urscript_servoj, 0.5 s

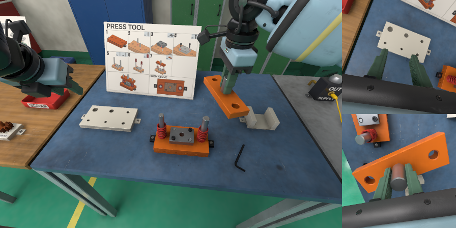R joints 126 19 -82 73 -86 103 -44, 582 -106 193, 0 -1 -100, 99 16 0, 24. L joints 133 69 -88 128 74 -86 -113, 494 323 207, 54 8 -84, 15 -99 1, 42. Torso joints 400. Base. Head 7 46. Camera 197 10 456, 69 8 -72, 12 -99 0
servoj([2.1934, 0.3347, -1.4321, 1.2788, -1.4982, 1.7926, -0.7677]) # right
rq_move(198) # right
servoj([2.3289, 1.2127, -1.5442, 2.2310, 1.2994, -1.5070, -1.9741]) # left
rq_move(159) # left
set_torso([0.400])
set_base([0.000, 0.000, 0.0000])
set_head([0.1197, 0.7978])

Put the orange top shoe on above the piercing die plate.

servoj([2.1958, 0.1907, -1.4088, 1.3196, -1.4763, 1.7865, -1.3423]) # right
rq_move(255) # right
servoj([2.3281, 1.2147, -1.5446, 2.2334, 1.2987, -1.5058, -1.9735]) # left
set_head([0.1177, 0.7974])
